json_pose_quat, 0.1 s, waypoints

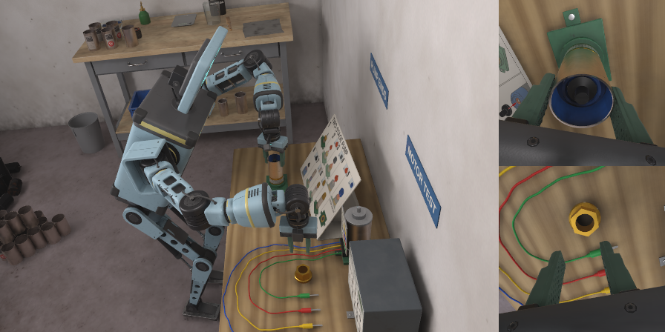R 603 -480 150, -1 0 -100, 100 2 -1, 40. L 458 -3 125, 0 1 -100, -95 30 0, 59. Base. Camera 744 -1455 1256, -21 77 -61, 98 17 -12
{"right": {"position": [0.603, -0.480, 0.150], "rotation": [0.005, -0.700, -0.714, 0.003], "gripper": 0.040}, "left": {"position": [0.458, -0.003, 0.125], "rotation": [0.003, -0.590, 0.808, 0.005], "gripper": 0.059}, "base": [0.000, 0.000, 0.000]}

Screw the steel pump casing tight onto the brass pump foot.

{"right": {"position": [0.603, -0.481, 0.150], "rotation": [0.002, -0.702, -0.713, 0.001]}, "left": {"position": [0.459, -0.003, 0.123], "rotation": [0.004, -0.584, 0.812, 0.004], "gripper": 0.049}}
